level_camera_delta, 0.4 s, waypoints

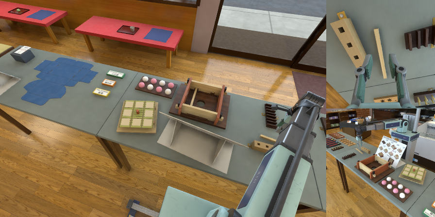R 647 760 447, -1 100 0, 54 0 84, 34. Base. Camera 886, 0 79 61, 100 0 0

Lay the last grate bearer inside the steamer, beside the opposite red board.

R552567466500485499500 B500500500
